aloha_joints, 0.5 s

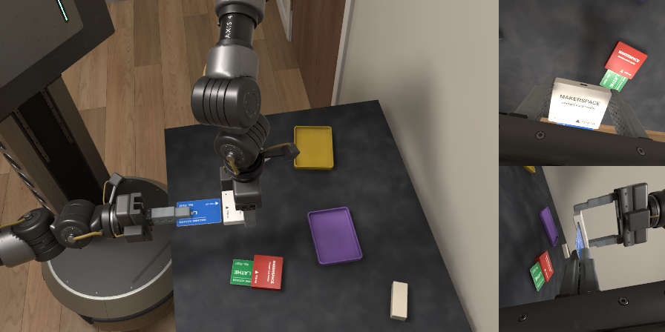R joints 12 30 -59 116 18 -14 112, 484 -33 130, 75 66 0, 0 0 100, 0. L joints 100 1 -116 76 -67 15 27, 575 54 137, 1 0 -100, 66 -75 1, 69. Torso joints 763. Camera 894 -315 955, -37 44 -82, 80 60 -4
[1.740, 0.025, -2.028, 1.323, -1.164, 0.265, 0.469, 0.63, 0.214, 0.526, -1.030, 2.028, 0.307, -0.241, 1.963, 0.00, 0.763]

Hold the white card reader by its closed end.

[1.741, 0.025, -2.028, 1.323, -1.165, 0.265, 0.469, 0.54, 0.238, 0.497, -1.029, 1.997, 0.294, -0.248, 1.969, 0.00, 0.763]
